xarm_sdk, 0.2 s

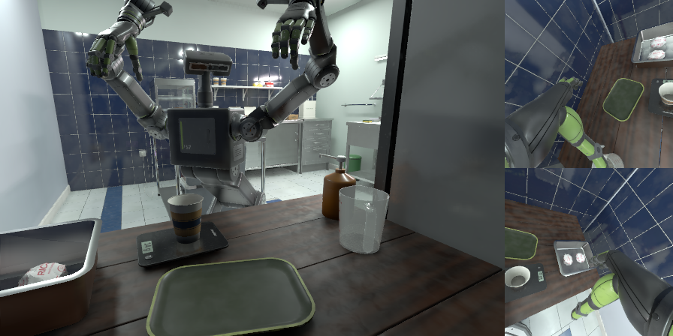R 454 10 1173, 0 0 -100, 100 0 0, 96, tips 15 -12 123, 21 106 124, 4 106 125, -13 107 122, -28 104 102. L 418 432 1172, 0 0 -100, -100 0 0, 96, tips 15 36 106, 21 -130 107, 4 -130 108, -13 -129 105, -30 -123 86. Camera 1011 562 1087, -92 -33 -22, -34 94 0
right.set_servo_cartesian([453.7, 9.6, 1172.5, -179.9, 0.1, 90.0])
right.set_gripper_position(850)
right.move_thumb(14.9, -12.0, 123.1)
right.move_index(21.1, 105.6, 124.2)
right.move_middle(3.9, 106.3, 125.3)
right.move_ring(-12.6, 106.7, 121.6)
right.move_little(-28.2, 104.3, 102.2)
left.set_servo_cartesian([418.0, 432.4, 1172.3, 179.9, -0.1, -89.9])
left.set_gripper_position(850)
left.move_thumb(15.1, 36.1, 106.4)
left.move_index(21.0, -130.0, 107.4)
left.move_middle(3.8, -129.8, 108.3)
left.move_ring(-12.7, -129.5, 105.3)
left.move_little(-30.3, -122.9, 86.1)

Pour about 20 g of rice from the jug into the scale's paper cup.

right.set_servo_cartesian([453.7, 9.6, 1172.5, -179.9, 0.0, 90.0])
left.set_servo_cartesian([414.3, 436.7, 1168.5, 179.9, -0.1, -90.9])
left.move_thumb(15.0, 35.8, 106.8)
left.move_index(21.0, -130.1, 107.3)
left.move_middle(3.9, -129.2, 108.8)
left.move_ring(-12.6, -130.4, 104.1)
left.move_little(-31.0, -124.8, 83.5)
